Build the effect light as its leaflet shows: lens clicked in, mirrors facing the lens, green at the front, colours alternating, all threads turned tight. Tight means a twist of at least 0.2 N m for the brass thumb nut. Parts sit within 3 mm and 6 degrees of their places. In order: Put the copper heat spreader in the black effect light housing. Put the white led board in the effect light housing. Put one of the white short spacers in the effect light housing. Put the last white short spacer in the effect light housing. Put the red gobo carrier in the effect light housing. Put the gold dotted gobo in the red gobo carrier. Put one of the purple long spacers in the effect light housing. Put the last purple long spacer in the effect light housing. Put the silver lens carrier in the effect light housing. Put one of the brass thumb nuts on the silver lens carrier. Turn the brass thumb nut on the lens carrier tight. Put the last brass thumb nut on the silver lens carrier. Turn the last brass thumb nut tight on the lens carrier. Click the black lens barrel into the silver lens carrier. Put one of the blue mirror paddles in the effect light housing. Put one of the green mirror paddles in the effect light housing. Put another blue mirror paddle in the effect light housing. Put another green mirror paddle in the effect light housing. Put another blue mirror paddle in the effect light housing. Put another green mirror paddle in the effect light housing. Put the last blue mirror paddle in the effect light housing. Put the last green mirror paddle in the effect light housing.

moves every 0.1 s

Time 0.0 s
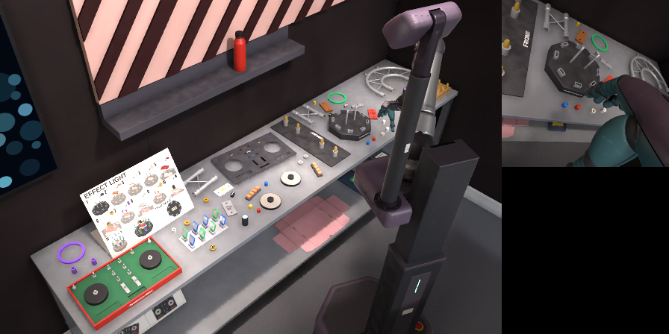C542 R654829694500600500471500596096t515488623i521606624m504606625r487607622l472604602e654700627

R500499499
hold
R501498501501500499500
R503495504502500496500
R506491508503500493500e496496498
R508487512504500491500e494495497
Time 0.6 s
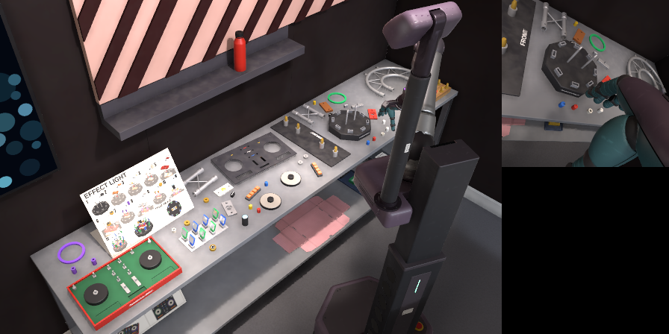C542 R655828696503600501471500596096t515488623i521606624m504606625r487607622l472604602e653700627

R510484515504501488500e493493495
R511480516504501486500e490491494
R511477516502501483500e488490493
R510473514501500482500e486488492
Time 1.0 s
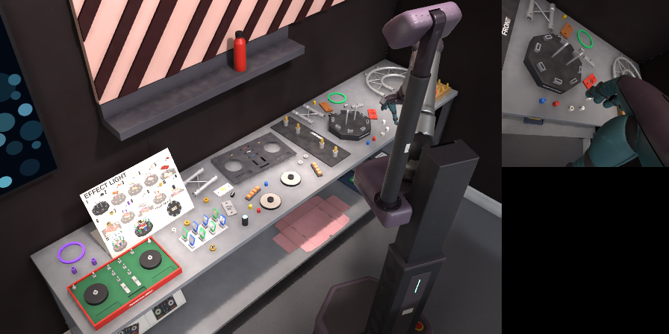C542 R659822701517598505472500596096t515488623i521606624m504606625r487607622l472604602e651697625

R507471511498500482500e485487490
R504469506496499483500e484486489
R497469501493498484500e483485487
R489469495489496487500e482485486
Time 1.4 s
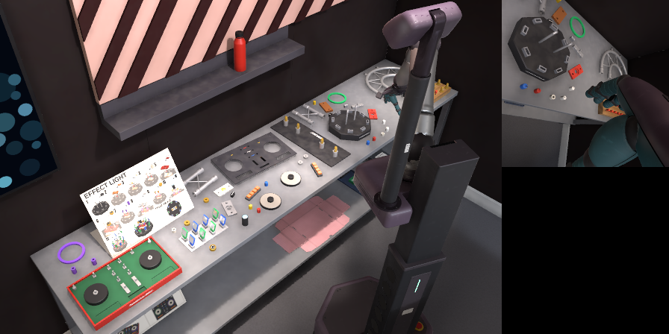C542 R661813704535593502472508596096t515488623i521606624m504606625r487607622l472604602e646693622

R479469490486493490500e482484485
R469469485484489495500e483484484
R459469481483485499500e484484483
R449468479483481504500e485485482
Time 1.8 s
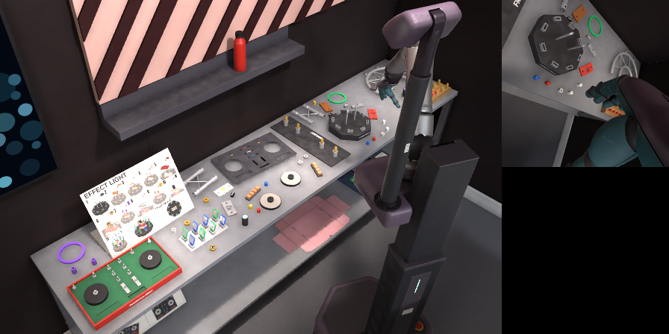C542 R654804700544590492464525590096t515488623i521606624m504606625r487607622l472604602e641688617

R440466477483478508500e486486481
R432465476485474512500e487487481
R427463476487472515500e488487482
R424460477490470518500e489488482
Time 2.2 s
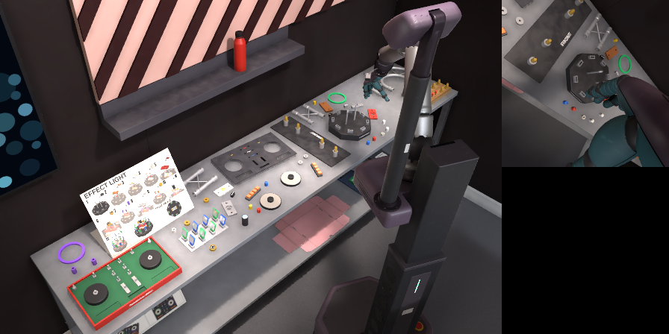C542 R634793693538592487441535573096t515488623i521606624m504606625r487607622l472604602e637683611

R424458477493469520500e491489483
R427457478497469521500e492491484
R432456480500470521500e494492485
R438458481502472521500e494493487
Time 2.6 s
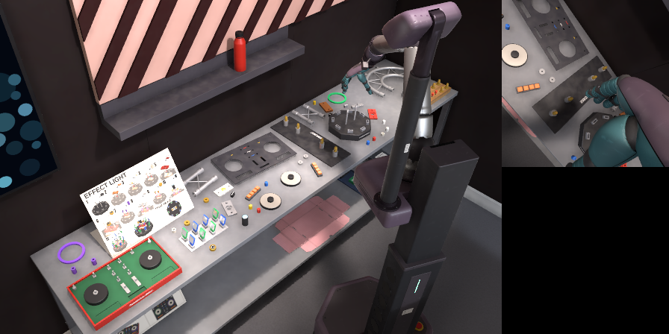C542 R610780686521597492414523546096t515488623i521606624m504606625r487607622l472604602e634680605

R446460483503475519500e495494489
R455465485503479517500e496495492
R465471488503483514500e498497494
R475479491503488510500e499498496
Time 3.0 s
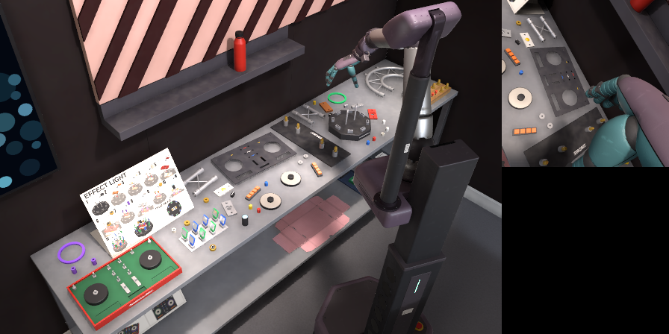C542 R593769682504600498403504524096t515488623i521606624m504606625r487607622l472604602e632678601

R485486494502493507500e499499497
hold
hold
hold
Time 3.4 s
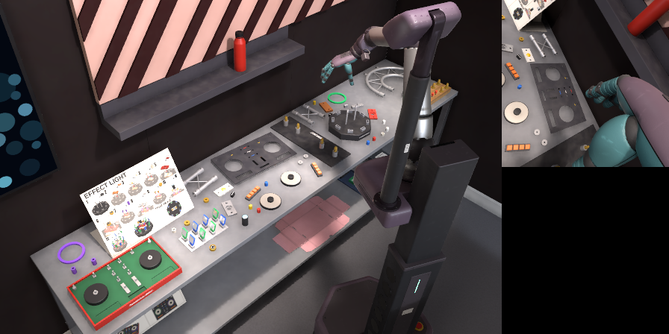C542 R589766681498600500402498518096t515488623i521606624m504606625r487607622l472604602e632677601

hold
hold
hold
R502499498
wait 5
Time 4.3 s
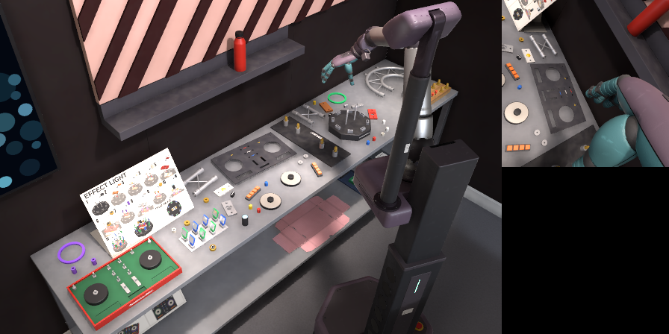C542 R589766680498600500402498518096t515488623i521606624m504606625r487607622l472604602e632677600

B502496502
B505490504
B508484506
B511478508
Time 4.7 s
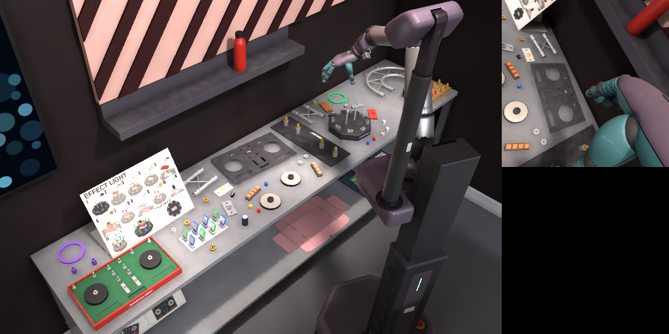C542 R590766682498600500401498517096t515488623i521606624m504606625r487607622l472604602e635677603

B514472511
B517467514
B520462516
B523457517
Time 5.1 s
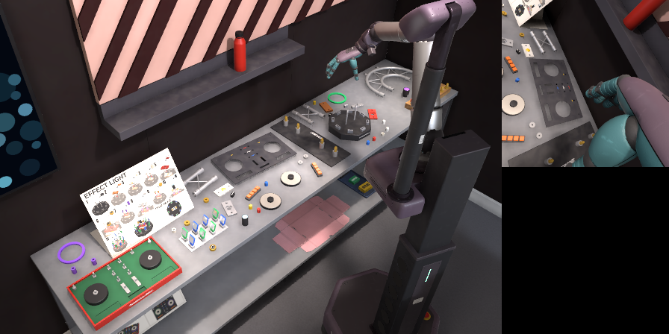C542 R596766691498600500401498513096t515488623i521606624m504606625r487607622l472604602e643677614

B525453519
B527449521
B529445522
B531442523
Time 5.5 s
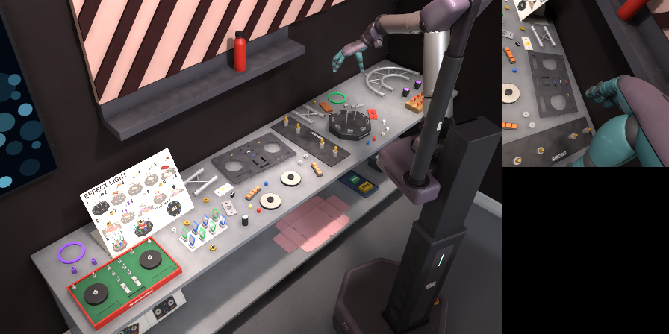C542 R605766706498600500400498507096t515488623i521606624m504606625r487607622l472604602e656677631

B532440525
B533438526
B534436526
R502499499 B535435526
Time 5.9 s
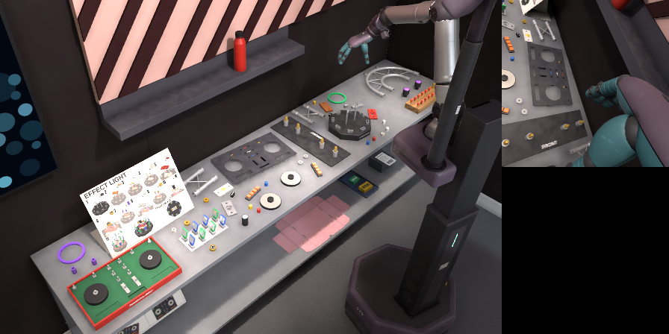C542 R614766724498600500400498499096t515488623i521606624m504606625r487607622l472604602e671677653

B535434527
B535434527
B534435526
B534437525
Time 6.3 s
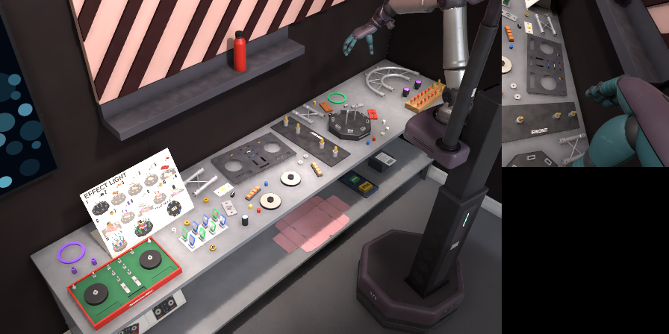C542 R622766744498600500400498491096t515488623i521606624m504606625r487607622l472604602e684677678

B533439525
B532441524
B530444523
B528447522
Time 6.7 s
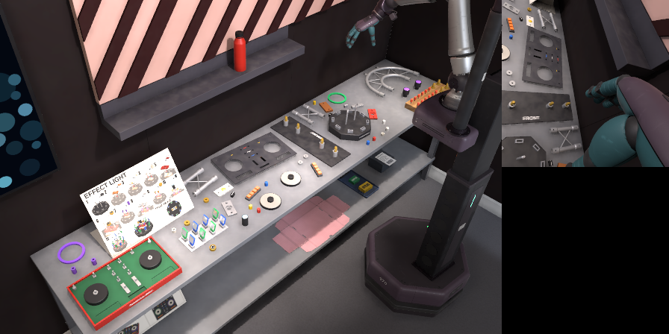C542 R628766763498600499401498484096t515488623i521606624m504606625r487607622l472604602e695677702

B526451520
B523455518
B521460516
B518465514
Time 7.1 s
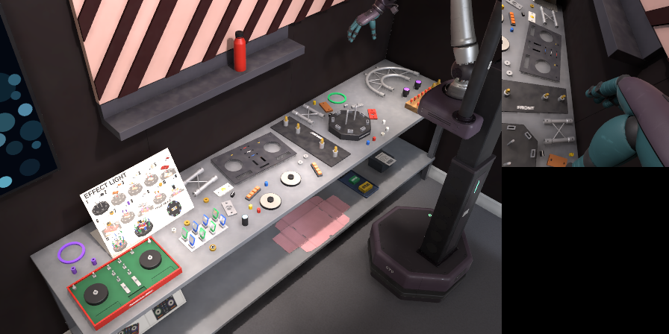C542 R632766778498600499402498479096t515488623i521606624m504606625r487607622l472604602e702677720

B515470512
B512476510
B510482508
B507488505
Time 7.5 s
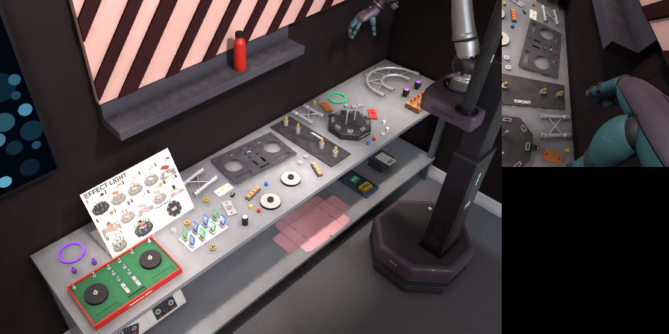C542 R633765786498600499403498476096t515488623i521606624m504606625r487607622l472604602e705677730

B503494502
hold
hold
hold
